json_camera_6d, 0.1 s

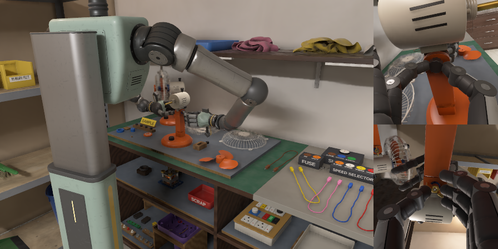R 7 -48 1486, -78 -18 60, -61 42 -67, 12, tips 0 -16 145, 23 14 147, 0 14 147, -23 14 147. L -64 -74 1538, 81 15 -57, -56 50 -66, 14, tips 0 17 144, 23 -87 142, 0 -15 146, -23 -87 142. Base. Camera 1369, -2 -95 -31
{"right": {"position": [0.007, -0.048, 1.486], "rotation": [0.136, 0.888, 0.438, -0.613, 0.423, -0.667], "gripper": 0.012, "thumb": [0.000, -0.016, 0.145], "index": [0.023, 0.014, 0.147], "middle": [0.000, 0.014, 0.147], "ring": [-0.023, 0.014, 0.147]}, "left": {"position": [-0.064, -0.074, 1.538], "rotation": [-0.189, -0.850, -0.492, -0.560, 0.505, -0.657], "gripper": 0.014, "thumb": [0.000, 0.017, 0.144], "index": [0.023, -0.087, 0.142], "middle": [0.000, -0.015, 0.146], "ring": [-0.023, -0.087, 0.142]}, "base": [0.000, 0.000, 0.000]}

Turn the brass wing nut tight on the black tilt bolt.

{"right": {"position": [0.010, -0.050, 1.489], "rotation": [0.389, 0.609, 0.691, -0.492, 0.772, -0.403], "gripper": 0.013, "thumb": [0.000, -0.016, 0.145], "index": [0.023, 0.014, 0.147], "middle": [0.000, 0.014, 0.147], "ring": [-0.023, 0.014, 0.147]}, "left": {"position": [-0.064, -0.074, 1.538], "rotation": [-0.189, -0.850, -0.492, -0.557, 0.505, -0.659], "gripper": 0.000, "thumb": [0.000, -0.010, 0.131], "index": [0.023, -0.089, 0.140], "middle": [0.000, 0.028, 0.118], "ring": [-0.023, -0.089, 0.140]}, "base": [0.000, 0.000, 0.000]}
